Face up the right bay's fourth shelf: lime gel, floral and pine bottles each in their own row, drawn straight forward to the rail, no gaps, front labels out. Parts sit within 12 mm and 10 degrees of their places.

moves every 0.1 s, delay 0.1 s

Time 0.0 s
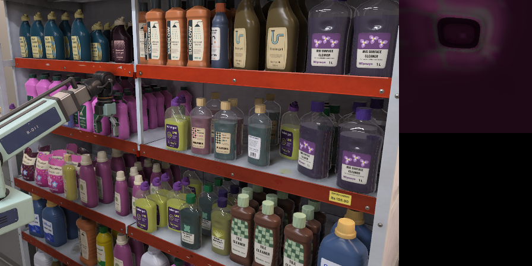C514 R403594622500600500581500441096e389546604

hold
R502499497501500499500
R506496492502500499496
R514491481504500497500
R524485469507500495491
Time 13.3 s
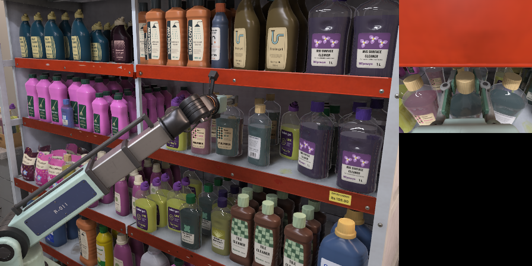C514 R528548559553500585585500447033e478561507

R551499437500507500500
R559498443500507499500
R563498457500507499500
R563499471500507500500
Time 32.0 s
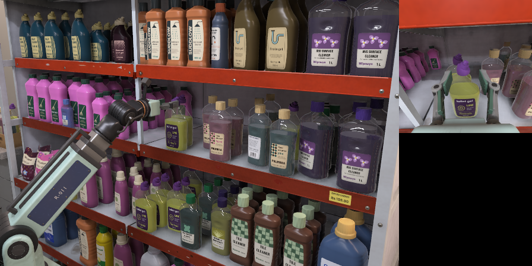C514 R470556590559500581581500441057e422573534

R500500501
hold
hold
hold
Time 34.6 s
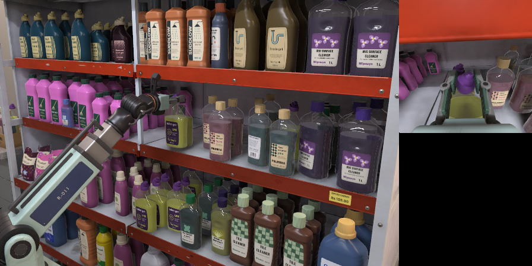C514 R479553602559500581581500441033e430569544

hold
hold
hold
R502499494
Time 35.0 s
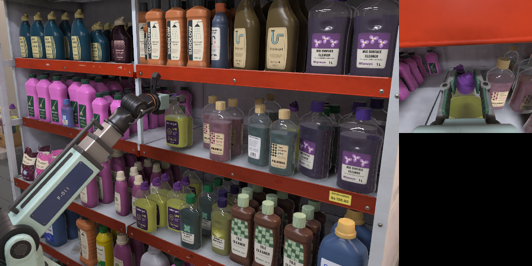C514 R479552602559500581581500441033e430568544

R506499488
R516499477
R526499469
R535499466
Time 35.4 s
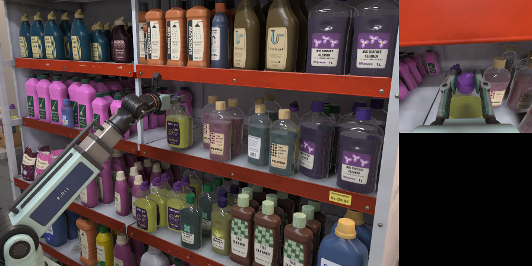C514 R482552597558500581581501442033e434568539

R539498468
R537499474
R532500480
R523502486500501499500
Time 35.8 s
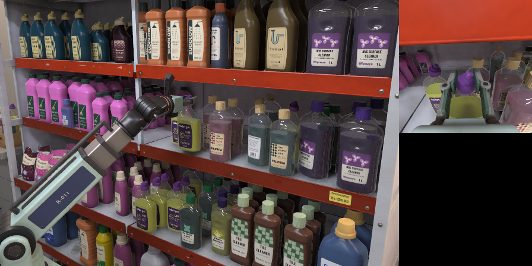C514 R495552586558500581581500442033e445568532

R515505491
R507508496
R503510498
R500508499
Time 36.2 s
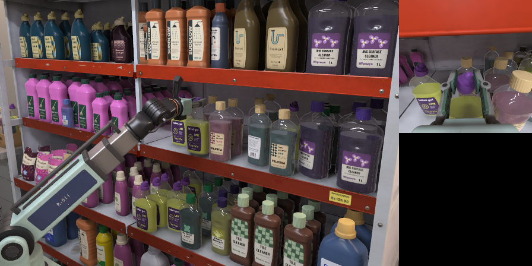C514 R500554584559500581581500441033e448570530

hold
hold
hold
R500499500
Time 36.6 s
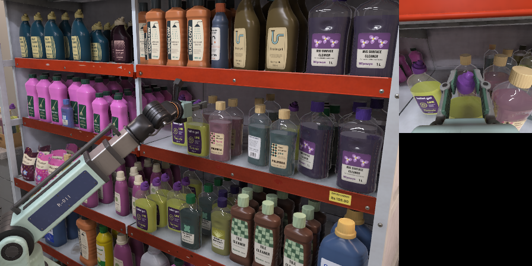C514 R500556583559499581581500441033e448571530

hold
hold
hold
hold
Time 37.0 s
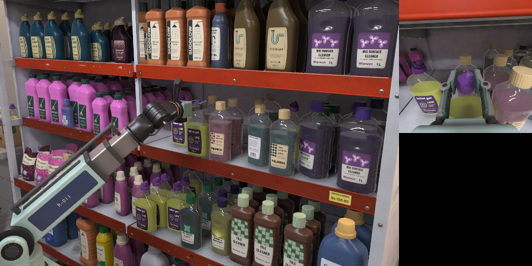C514 R500556583559499581581500441033e448571530

hold
hold
hold
R500499500500500500523
R499500500
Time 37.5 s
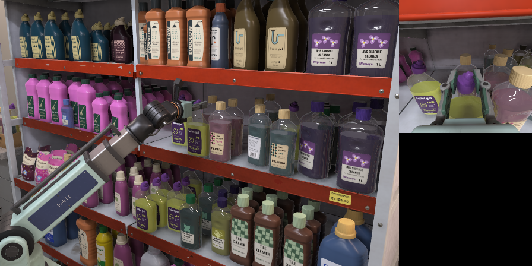C514 R500556583559499581581500441033e448571530

R499501500
R499502501
hold
hold
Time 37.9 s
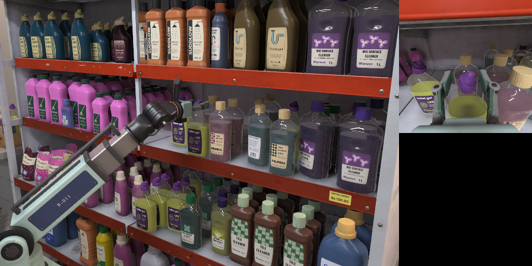C514 R500556584559499581581500441056e448571530

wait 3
R497500496
R494500492
R486500484500501501500
R477500476500502501500
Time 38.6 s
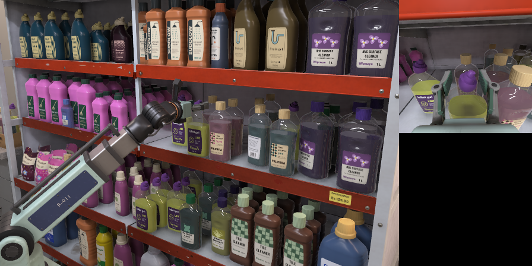C514 R499556582559500581581500441057e446571528

R469500477500502500500
R466501486500502500500
R467500503
R468500519
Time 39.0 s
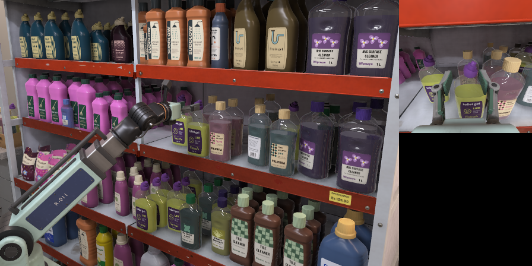C514 R488556575561500579579500439057e434573524

R471500538
R475500555500499500500
R481500562500498500500
R486500560500497500500
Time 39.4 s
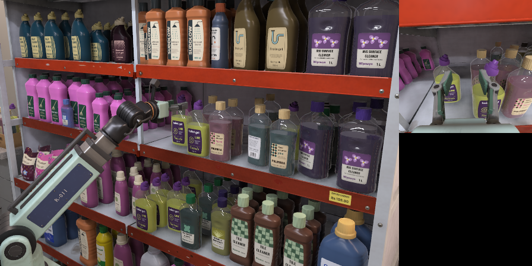C514 R479556589561500579579500439056e427572537

R491500548
R494499534
R497500520
hold
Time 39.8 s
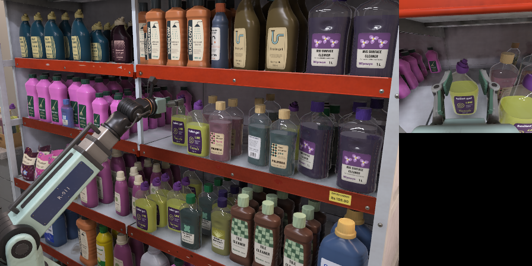C514 R475556605559500581581500441056e426572548

R500500503
hold
hold
hold
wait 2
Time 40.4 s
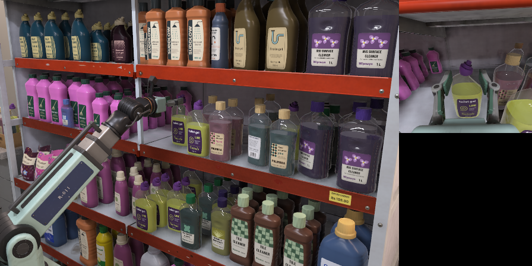C514 R475556606559500581581500441057e427572548

R501500500
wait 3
R505500506
R510500513
R516500522
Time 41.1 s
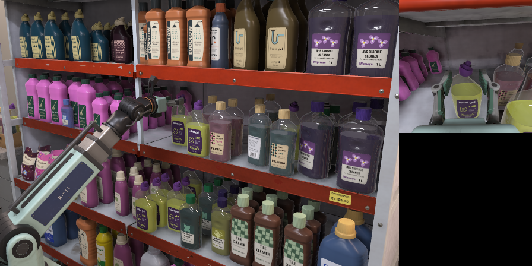C514 R477556608559500581581500441056e428572550

R519500526
R518500524
R514501519
R507500511
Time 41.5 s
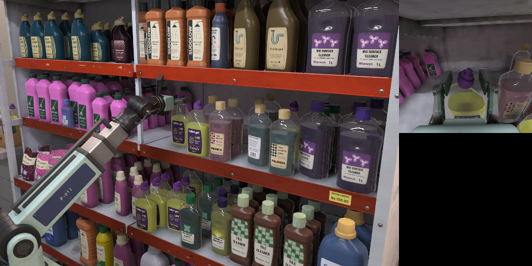C514 R483556616559500581581500441057e434571557

R503500505
hold
R500500500500500500460
R500500500500500500460
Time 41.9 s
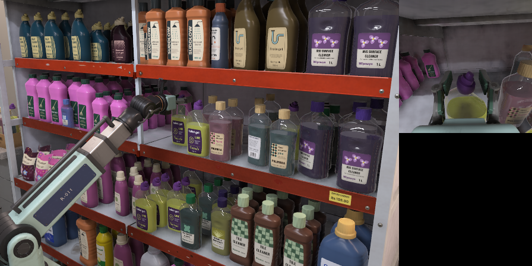C514 R484556618559500581581500441055e435571558

R500500500500500500460
R500500500500500500461
R500499500
R500493500
R500487500
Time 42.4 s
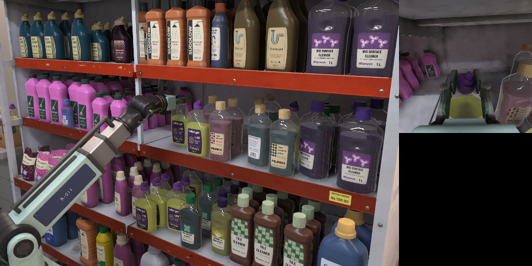C514 R484556618559500581581500441033e435570558

R500486500
hold
R500495500
hold
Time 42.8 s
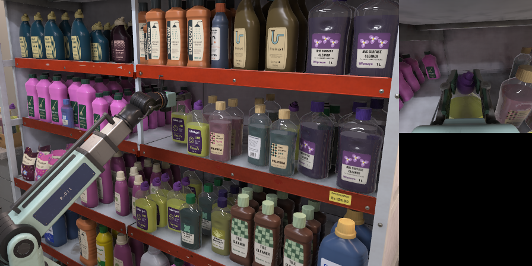C514 R484553618559500581581500441033e435567559

hold
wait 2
R504499501
R510499502
R517499504
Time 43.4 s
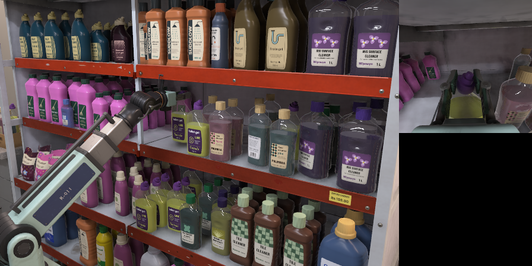C514 R484552618559500581581500441033e436567559

R521499505500501499500
R518502505
R513505503
R506509502
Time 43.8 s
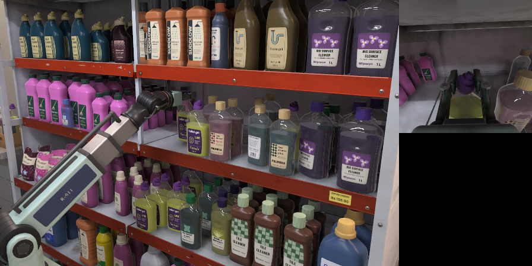C514 R491553620560500580580499440033e441568561

R502510500
R500508500
hold
hold
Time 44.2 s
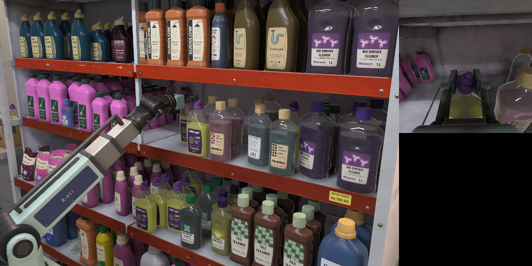C514 R492556620560499580580500440033e442570561

hold
R500499500
hold
hold
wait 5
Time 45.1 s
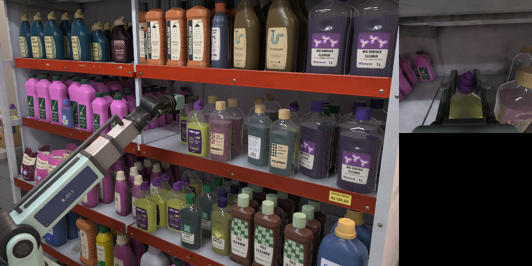C514 R492556620560500580580500440033e442570561

R500500500500500500524
hold
R500501500
hold
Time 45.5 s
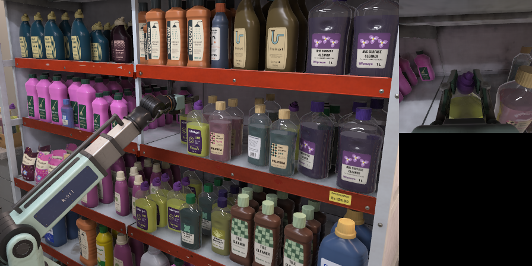C514 R492556620560499580580500440041e442570561

hold
hold
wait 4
R499499498
R495500493
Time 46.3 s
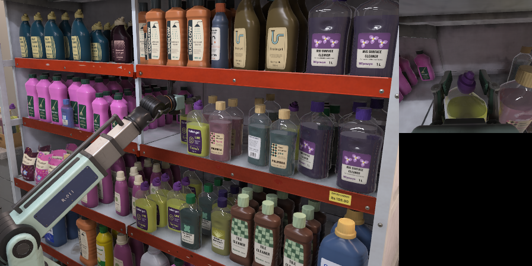C514 R492556620560500580580500440057e442570561

R489500483
R480501467
R473500450
R471500434
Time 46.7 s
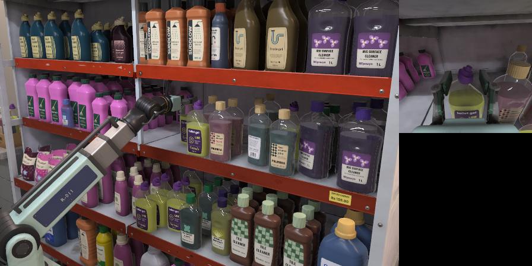C514 R486556610560500580580500440058e436571552

R476500426
R489500427
R503499433
R521499445
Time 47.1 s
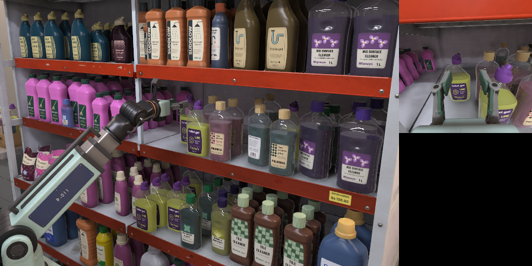C514 R481556585560500580580500440057e430573531

R531499457500499500500
R532500471
R525500482
R514499491
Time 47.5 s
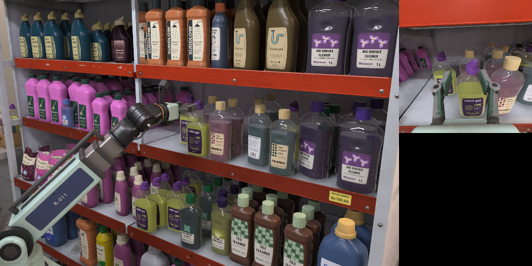C514 R491556573559500581581500441057e439572521

hold
R502500499
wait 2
R505500507
R510500514
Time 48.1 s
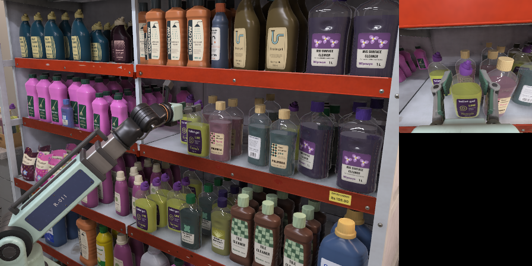C514 R492556572559500581581500441057e441572521

R517500523
R520500526
R518500524
R514500519
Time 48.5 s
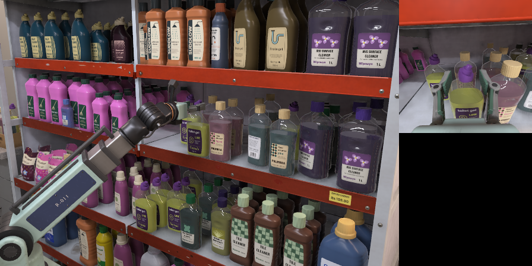C514 R498556580559500581581500441057e447571528

R507500511
R503500505
hold
R500500500500500500460
